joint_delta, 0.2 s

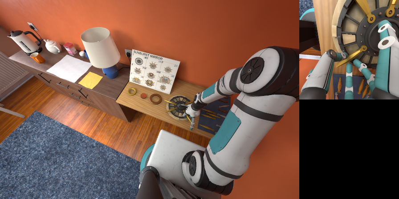R joints -9 27 135 0 19 56, 410 57 40, -1 0 -100, 68 -73 -1, 23, tips 0 -19 146, 102 -33 138, 13 16 147, -12 16 147, -101 -33 138. Torso joints 710. Base. Camera 3 214 830, 46 20 -87, 40 -91 0

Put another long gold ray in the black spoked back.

R501483504498513496501t500500500i499500500m500500500r500499500l500500500 B500500500
